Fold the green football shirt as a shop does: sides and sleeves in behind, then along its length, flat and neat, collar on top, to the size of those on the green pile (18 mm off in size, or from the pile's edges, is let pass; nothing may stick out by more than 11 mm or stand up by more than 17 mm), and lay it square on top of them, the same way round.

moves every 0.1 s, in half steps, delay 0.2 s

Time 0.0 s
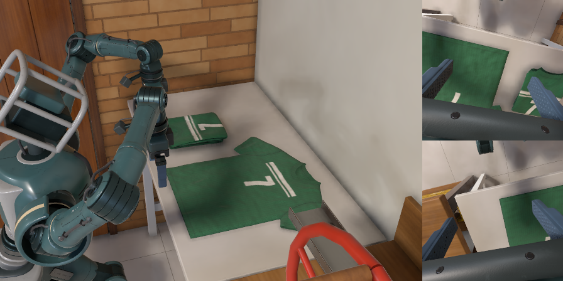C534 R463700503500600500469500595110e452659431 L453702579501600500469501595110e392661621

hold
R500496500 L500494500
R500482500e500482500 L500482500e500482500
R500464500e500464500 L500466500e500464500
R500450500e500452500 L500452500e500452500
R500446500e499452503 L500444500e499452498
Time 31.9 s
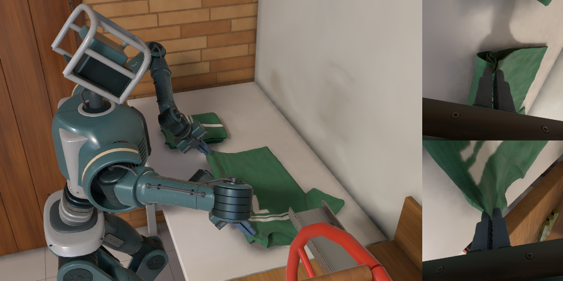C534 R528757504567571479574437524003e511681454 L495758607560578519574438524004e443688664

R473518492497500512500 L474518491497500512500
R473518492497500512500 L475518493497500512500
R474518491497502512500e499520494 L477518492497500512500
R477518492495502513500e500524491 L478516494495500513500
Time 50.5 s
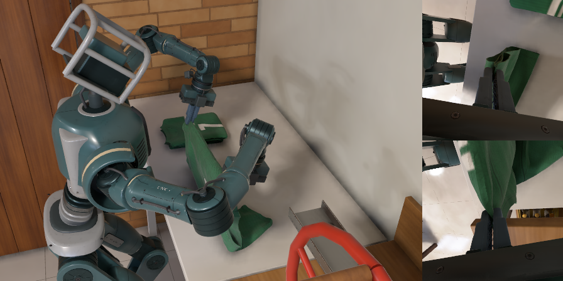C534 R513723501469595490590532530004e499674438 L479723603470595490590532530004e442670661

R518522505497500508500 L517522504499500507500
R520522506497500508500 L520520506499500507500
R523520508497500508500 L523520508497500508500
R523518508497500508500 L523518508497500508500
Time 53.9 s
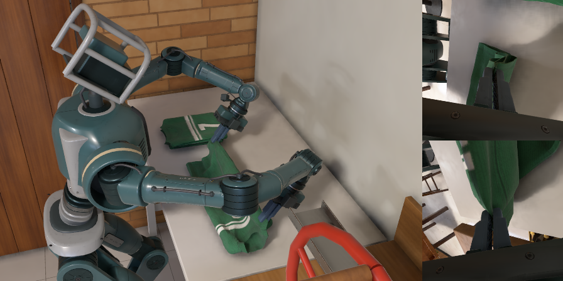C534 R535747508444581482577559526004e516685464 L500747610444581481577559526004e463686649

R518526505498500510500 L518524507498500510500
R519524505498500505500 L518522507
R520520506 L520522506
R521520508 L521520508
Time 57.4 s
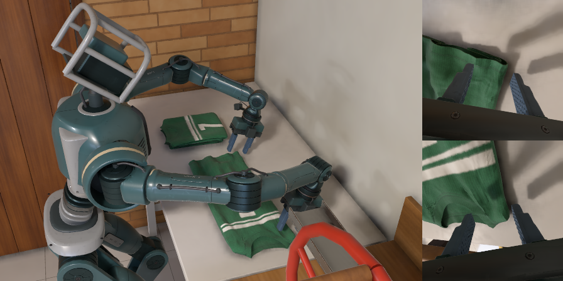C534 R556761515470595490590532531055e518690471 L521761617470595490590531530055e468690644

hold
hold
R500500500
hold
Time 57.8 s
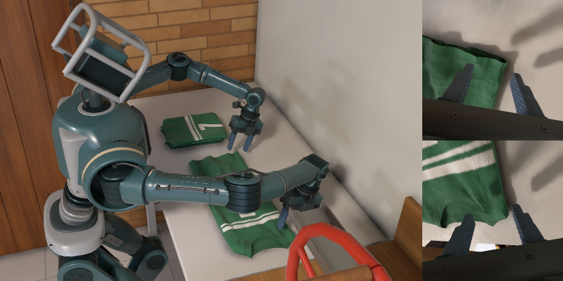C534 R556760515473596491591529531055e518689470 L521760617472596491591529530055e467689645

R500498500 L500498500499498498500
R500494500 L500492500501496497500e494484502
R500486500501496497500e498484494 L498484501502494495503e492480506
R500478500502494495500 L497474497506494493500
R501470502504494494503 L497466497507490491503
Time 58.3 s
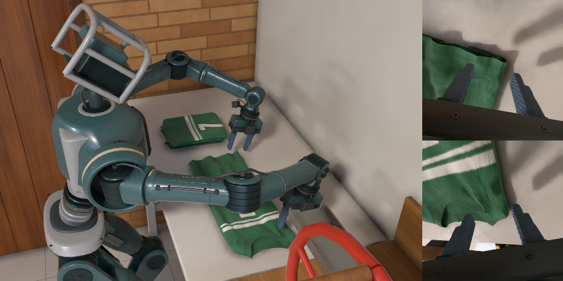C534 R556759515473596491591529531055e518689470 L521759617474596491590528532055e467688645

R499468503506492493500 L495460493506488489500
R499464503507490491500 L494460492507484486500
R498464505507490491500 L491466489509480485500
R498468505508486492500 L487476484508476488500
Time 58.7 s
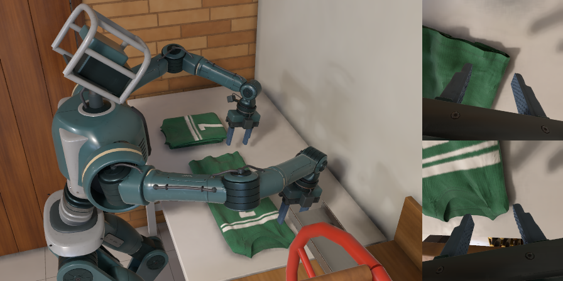C534 R556753515478597492590524537058e517685468 L520752616481598493590520540058e464683648

R498478510507478497500 L482484479506474493503
R494484516505470502500 L479488472503472497500
R491488526504466505500 L474488465503470497500e490476502
R488488533506464504500 L471488458505470496500
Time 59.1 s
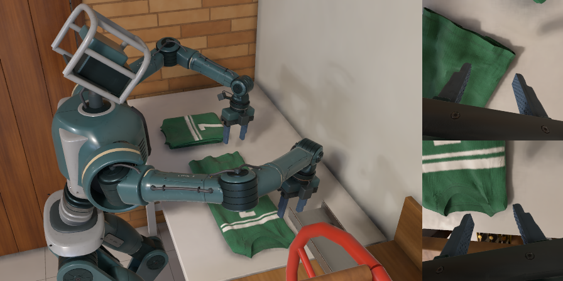C534 R555747517483598495585517549058e515682464 L517747612490599496582511556061e459678651

R486488539507464506500 L467490453505470496500
R484490544507464506500 L467494449502470495500
R484492548505464507500 L466494447502470495500
R484494548504466505500 L468494446503470497500
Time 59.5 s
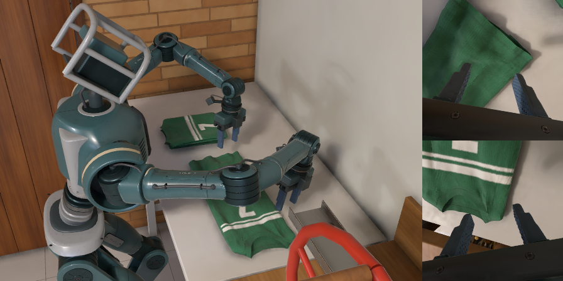C534 R553745524480598495569518570058e516681468 L511745603493600497569507573061e458673651

R484494548507466506500 L469494444505470496500
R484496548507466506500 L472496447505470496500e511474476
R484498544507466506500 L475498448502470495500e512474473
R485500541506466504500 L482500449503470497500
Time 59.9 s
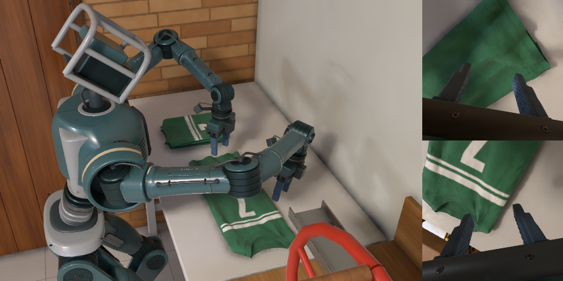C534 R549743534478597494549517586058e518682476 L505744592498600499552502586061e459670649

R486502539506468504500 L486500452501470497500
R486506539507470506500 L488504453500468500500
R485508537507472506500e500500530 L491506454500468500500
R485510535507472506500e500502530 L492510451500468500500
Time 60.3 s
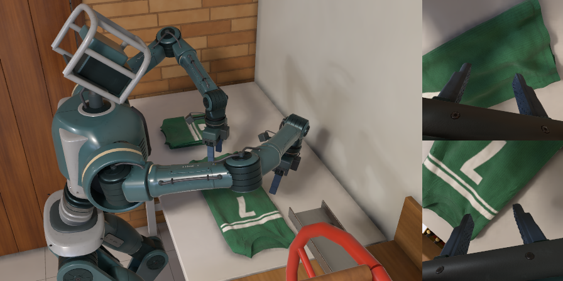C534 R546744542476597492526514595058e519683483 L501744582500600500532500595061e462665642

R485512535506472504500 L494512450500470500500
R483514536507472506500 L494514450500470500500
R483516536507472506500 L496516451499470498500
R483518536506472504500 L498520451499468498500
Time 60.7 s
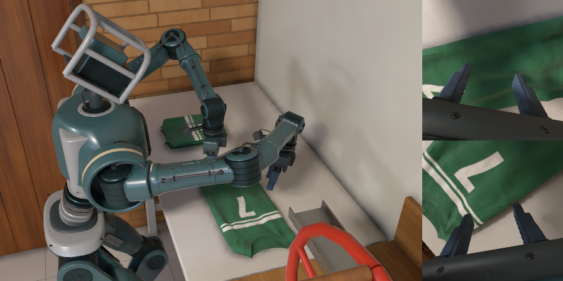C534 R543746550474596492506510599058e519684490 L499746571500600500510500600061e467664635

R484522533506472504500 L500522450500468500500e524498450
R483522531506474504500 L501522452500470500500
R486520528506476504500 L502520455500474500500
R487518525506480504500 L501520462500478500500
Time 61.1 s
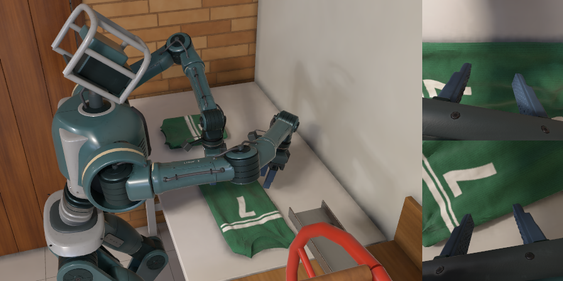C534 R539750557472596491485505599058e519688496 L499750561500600500487500599061e472664625

R489516520505484502500 L503516471500482500500
R492514517503488503500 L503514477499486498500
R494510511503490501500 L503510481499490498500
R496506506 L502506490500494500500
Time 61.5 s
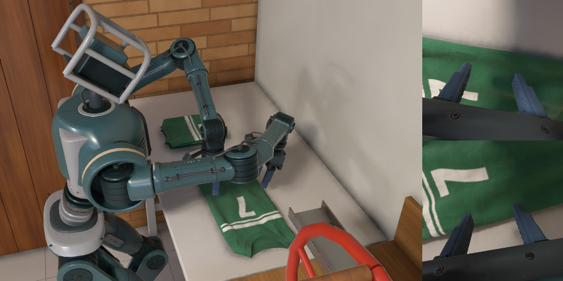C534 R537753562471595491472501596058e518691501 L499754553500600501472499596061e476665617

R499502503500498500500
hold
hold
hold
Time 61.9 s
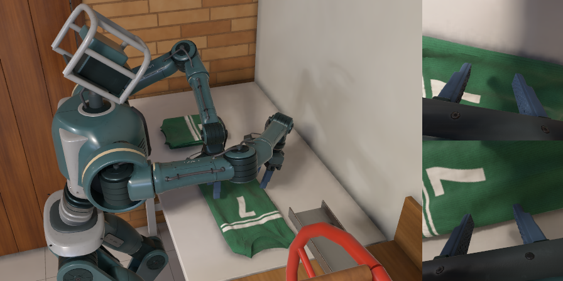C534 R536755563471595490468500595058e518692503 L500755552500600501468499595061e477666615

R499504498 L499504498
R500510500 L499510498
R500518500 L502518499
R500522500 L502524499
R499526498 L499528498
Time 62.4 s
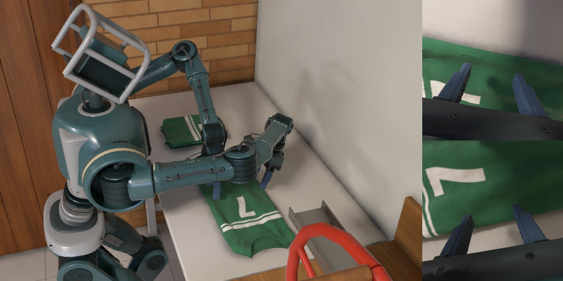C534 R536755563471595490468500595058e518692503 L500756551500600500468500595061e477667614

R500528500 L499528498
R500528500 L501528497e506510493
R500528500500498500500 L501528497e505508491
R499526498 L501526497500498500500
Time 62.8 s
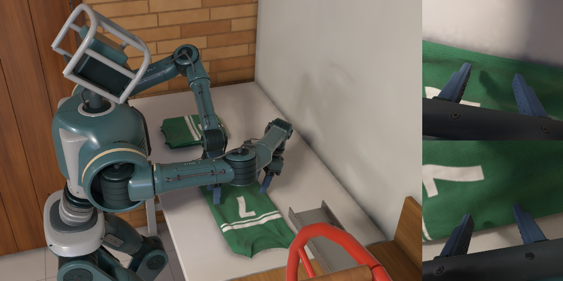C534 R536761563471595490468500595058e518696504 L500762551500600500468500595061e479670613

R500524500 L502526499
R500520500 L500520500
R500514500 L499514498500500500497
R500508500
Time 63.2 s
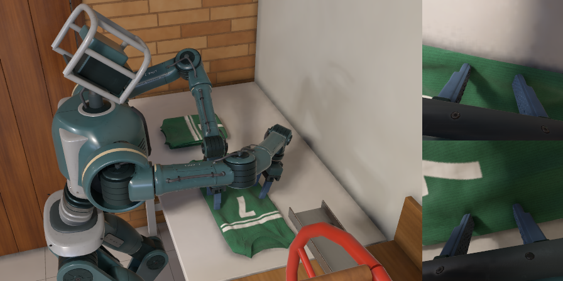C534 R536767563471595490468500595058e517698504 L500767551500600501468499595061e480673611

L500504500500500500500
hold
hold
hold
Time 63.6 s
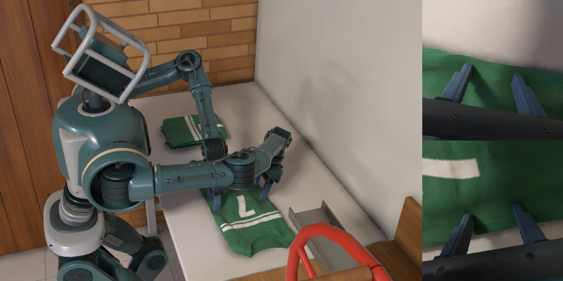C534 R536768563471595490468500595058e517699504 L500768550500600500468500595058e480673611

hold
R500502500500500500494 L499504503500500500494
hold
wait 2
R502504499500500500497 L498504501501500502497
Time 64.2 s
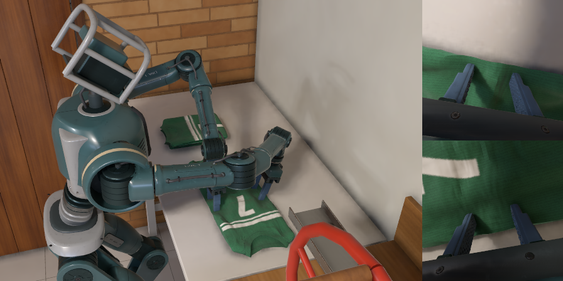C534 R536768563471595490468500595052e517699504 L500768550501600500468501595052e480673611

hold
hold
hold
R500502500500500500496 L501504502500500500495
hold
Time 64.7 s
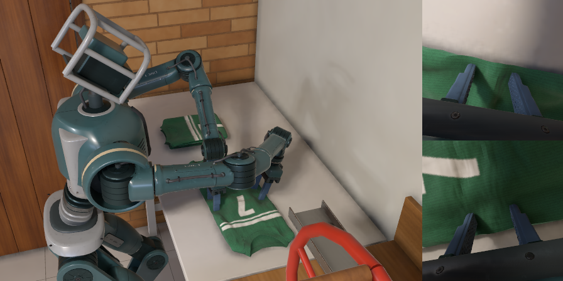C534 R536768563471595490468500595049e517699504 L500768550500600500467500595050e480673611

hold
hold
R500504500500500500496 L499504503503500501497
L499504503503500501497
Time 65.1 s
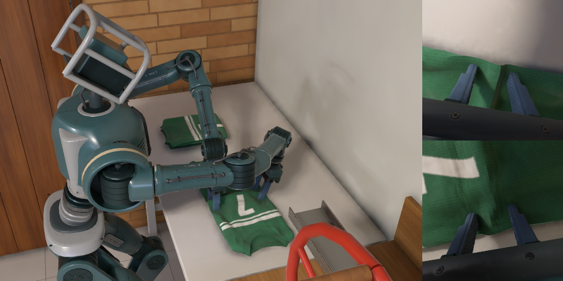C534 R536768563471595490468500595045e517699504 L500768550501600499467501595045e480673611

hold
hold
R500502500500500500496 L500504500500500500495
hold
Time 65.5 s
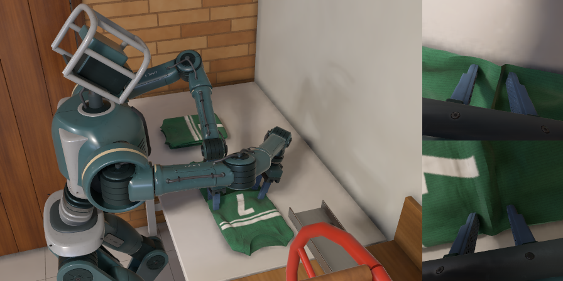C534 R536768563471595490468500595042e517699504 L500768551500600500467500594042e480673611

L499504503
L499504503
R501504497500500500496 L499504503501502502496
hold
hold
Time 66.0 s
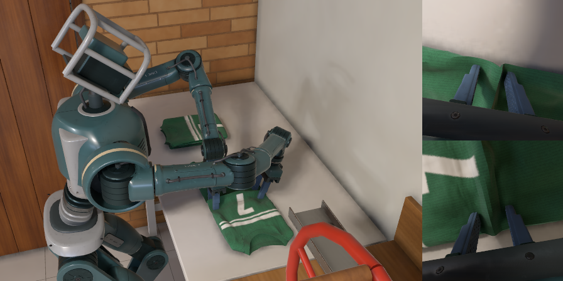C534 R536768563471595490468500595034e517699504 L500768551501600500468500595034e480673611

hold
R500502500500500500496 L500504500500500500496
hold
hold
L499504503
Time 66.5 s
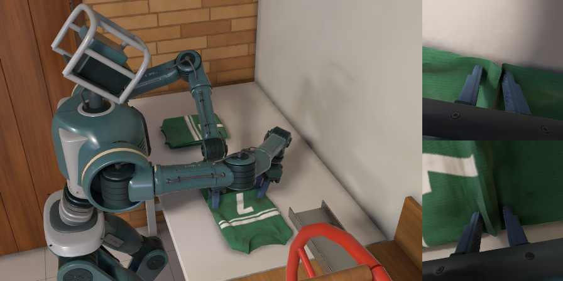C534 R536768563471595490468500595030e517699504 L500768550500600500468501595030e480673611

R502504499500500500496 L499504503501500502496
hold
hold
hold
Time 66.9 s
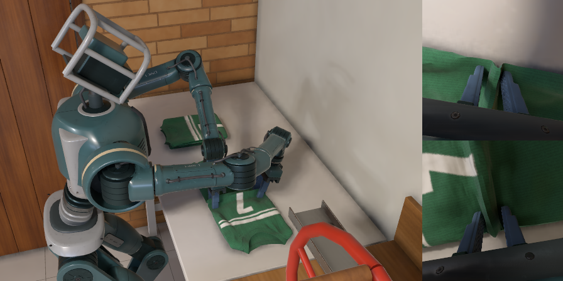C534 R536768563471595490468500595026e517699504 L500768551500600500468500595026e480673611

R500504500500500500495 L500504500500500500496
hold
hold
hold
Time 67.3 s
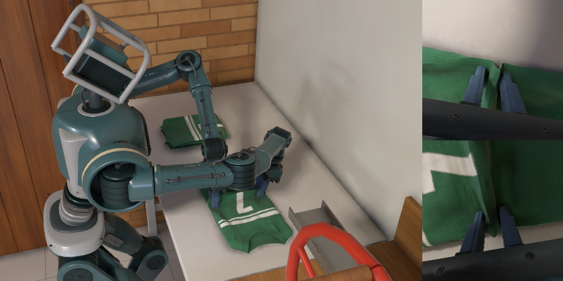C534 R536768563471595490467500595022e517699504 L500768550500600500468501595023e480674611

R500504500500500500497 L499504503500500500496
hold
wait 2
R502504499498500501495 L500504500503500501495
hold
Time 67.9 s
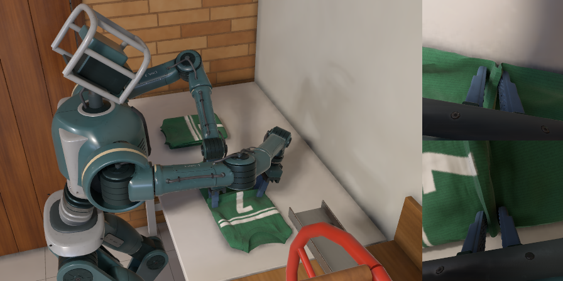C534 R536768563471595490467500595019e517699504 L500768551501600499468501595019e480673612

hold
hold
R499504498500500500493 L499504503500500500493
R499504498500500500493 L499504503500500500493
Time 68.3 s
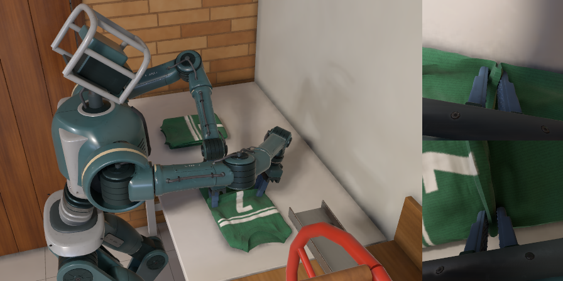C534 R536768563471595490467500595015e517699505 L500768550500600500468500595015e480673611

L499506503500500500495
L500506500501500502495
R500504500
hold
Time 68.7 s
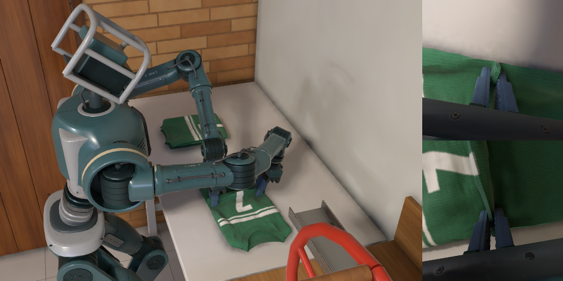C534 R536768563471595490468500595008e517699504 L500768551501600500468500595007e480673611

hold
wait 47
R500498500 L498500501
R500494500 L498494501
R500488500 L500486500
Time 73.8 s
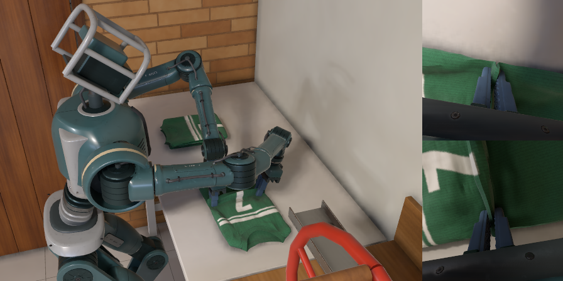C534 R536768563471595490468501595008e517699504 L500768551500600501468499595007e480673611

R500480500 L500480500
R500474500 L500476500
R500470500 L500472500
R500466500 L500466500
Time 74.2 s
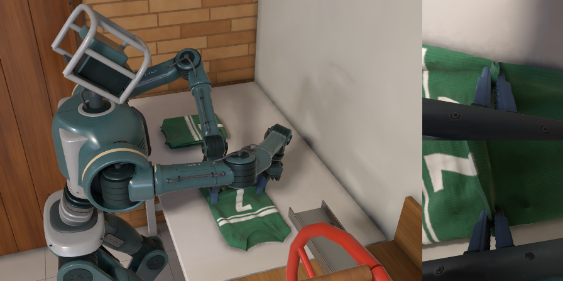C534 R536765563471595490467500595008e517698504 L500765551500600501468499595007e480672612

R500462500 L500460500e490474507
R497458499 L500456500e488472507
R498452501 L500452500e486470508
R498448501 L497450499
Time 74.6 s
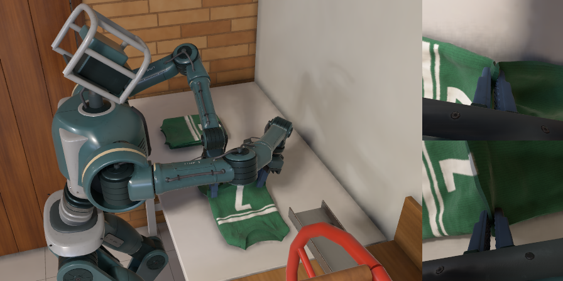C534 R536757563471595490467500595008e518694503 L500757551500600501468500595007e478668613

R500444500 L497446499
R499444498 L500444500
R497444499 L500444500
R497442499500502500500 L498442501
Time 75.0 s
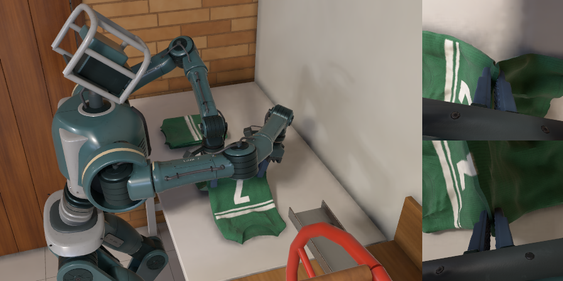C534 R536746563471595490467500595008e518689502 L499747551500600500468500595007e476663615

R497442499 L496442502500502500500
R497442499501504502500 L495440504500504500500e481472511
R496442500501508502500 L494442507500508500500e480472513
R495440498500512500500 L491440510500510500500e479474516
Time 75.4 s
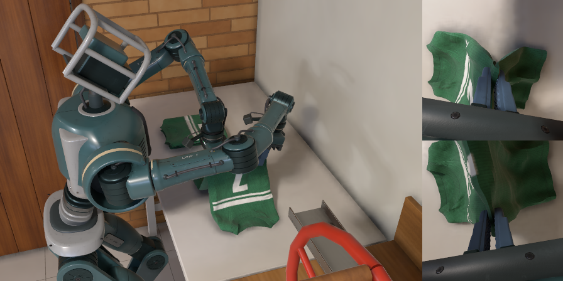C534 R535734563471595490468500595008e517683501 L499734551500600500469500595007e472658617

R495442498500512500500 L488444514498512501500e480480520
R493446499500512500500 L488446514498514501500
R492448497500514500500 L487448516500514500500
R490456498500516500500e494472492 L488456518500516500500
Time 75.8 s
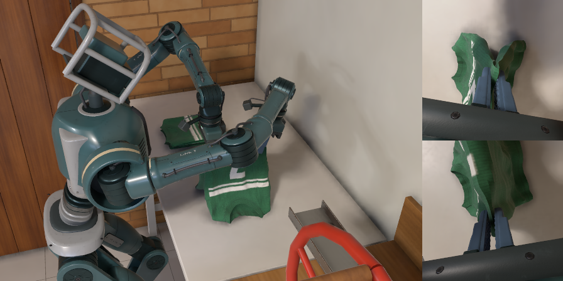C534 R534722562470595493476500597008e516677500 L497722553500600500476500597007e468653620

R490460498500518500500 L486462519500516500500
R489466500498518501500 L486468523500518500500
R487470501498520501500 L486470528500520500500
R485474505500524500500 L483472536500524500500
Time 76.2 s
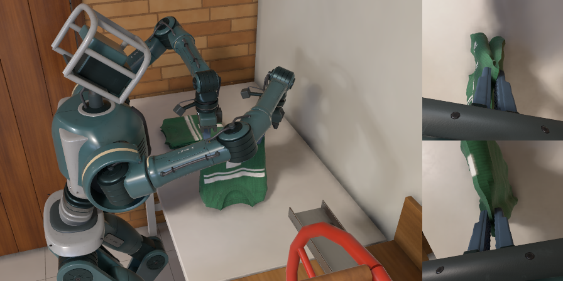C534 R532713562470595496487500599008e515672498 L494713557500600500487500599007e464650625

R482474508500528500500 L481474541500528500500
R478474510500530500500 L479476548499530503500
R474476511499532503500 L479476553499532503500e467506549
R472478512499534503500 L479478557498534501500
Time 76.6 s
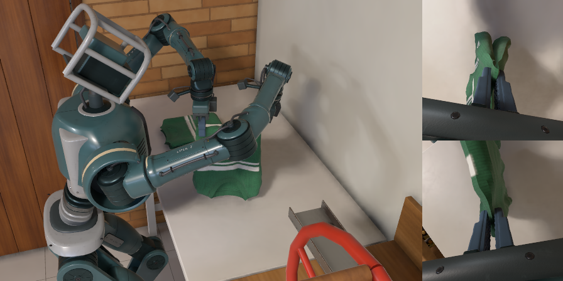C534 R528707563470595502508501600008e514668495 L490707566500600499508501600007e458651635

R467480514498534501500 L478478560500534500500
R464480518498536501500 L479482562498536501500
R464482518498536501500 L481484561498536501500
R463486516498536501500e491478484 L482486558498536501500
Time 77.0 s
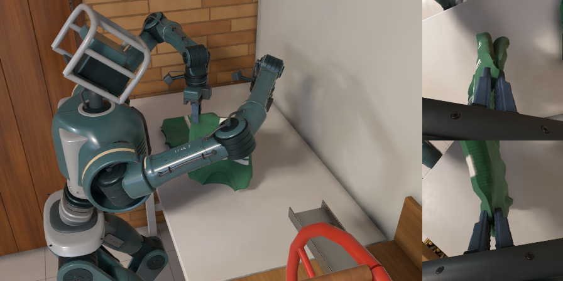C534 R522702566470595508532502595008e513664493 L486702578500600498532502595007e451654646

R460488517499534503500e489476485 L482488558499536503500
R460492517501534502500 L481492556499534503500
R460494519500532500500 L482494554501532502500
R460496517498530501500 L484494548500530500500
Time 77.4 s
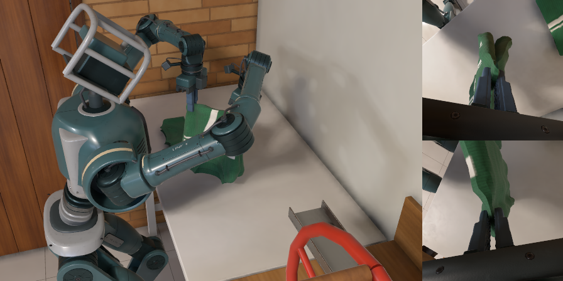C534 R514700570472595515554503584008e511660490 L482700590498600497555504584007e443659655

R458496518499530503500 L483496547498530501500e466518528
R458498518499528503500 L482498545499528503500e467518525
R456496519499528503500 L482498545499528503500e468518522
R454498520499528503500 L483498542501528502500
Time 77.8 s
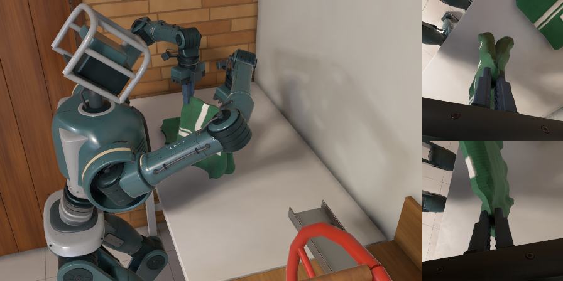C534 R506699573475595519569504572008e510657489 L479699599497600497569504572007e438663659

R452498521500528500500 L482498543500528500500
R452498521500526500500 L481498541498528501500
R452496521499526503500 L481498541499528503500
R450498521499528503500 L482498538499528503500
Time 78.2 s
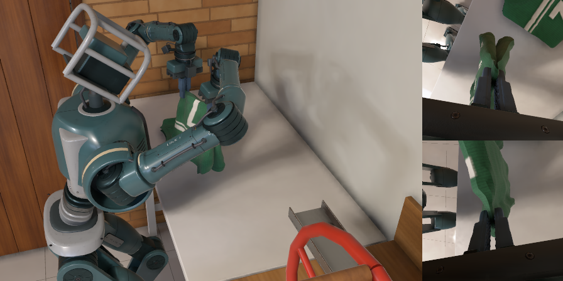C534 R495699578479595523583505555008e507652490 L474699609496600497584505555006e430668665

R449498522499528503500 L482498538499526503500
R447500523501526502500 L479498537501526502500
R449500524501524502500e471468519 L480498535501526502500
R451498523501524502500 L481500532501524502500e467506510
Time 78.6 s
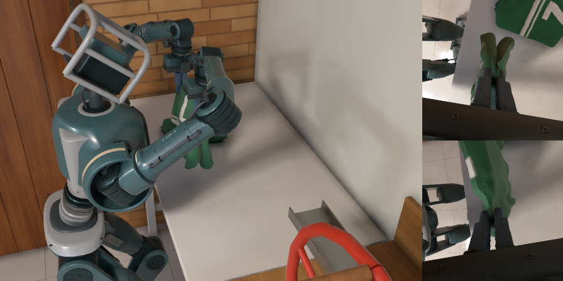C534 R486698582482595526592507540008e504648493 L471698616494600497591507540006e426671667

R455498522499522503500 L480500530498522501500e463498505
R457498521499520503500 L483498527498520501500
R462500519501516502500 L484498524501518502500
R468498516501514502500 L486500519501514502500
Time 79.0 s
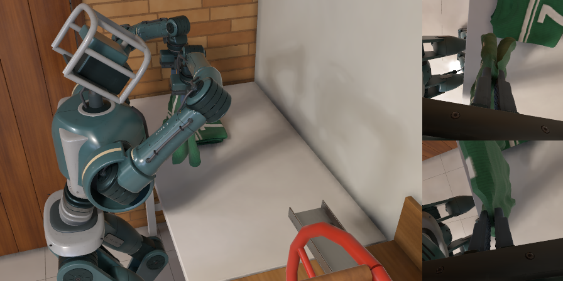C534 R476698586486595528597508524008e498641497 L467698623493600498597508524006e419673669

R471500513501512502500 L487500516501512502500e480504504
R475500513500510500500 L490500513500510500500e481498502
R481500511500508500500 L492500512500510500500e483496501
R486498508500508500500 L493500509500508500500e487498501
